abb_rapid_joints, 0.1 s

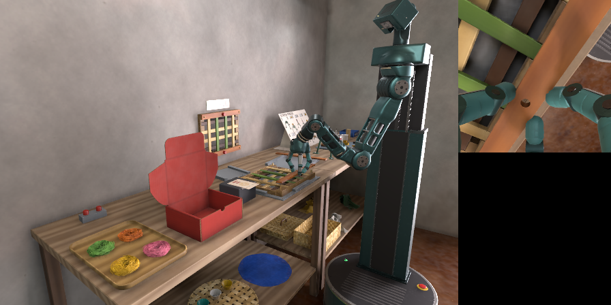R joints 46 18 120 -28 -105 -151, 315 -314 80, 0 0 -100, 0 100 0, 31, tips 0 -29 152, 18 10 150, -18 10 150. Torso joints 622. Base. Camera 1531 289 492, -74 -63 -23, -64 77 -3
MoveAbsJ [45.9,17.6,120.0,-27.5,-104.7,-151.3], vmax, fine, tool0;
g_MoveTo 30.9;
Set_thumb [0.0,-29.4,152.4];
Set_index [18.2,10.5,150.2];
Set_middle [-18.1,10.5,150.3];
Set_torso [622.1];
Set_base [0.0,0.0,0.0];

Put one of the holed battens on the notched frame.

MoveAbsJ [46.0,16.8,119.3,-27.3,-103.4,-150.4], vmax, fine, tool0;
g_MoveTo 16.2;
Set_thumb [0.0,-18.8,148.5];
Set_index [12.5,7.2,147.6];
Set_middle [-12.5,7.2,147.8];
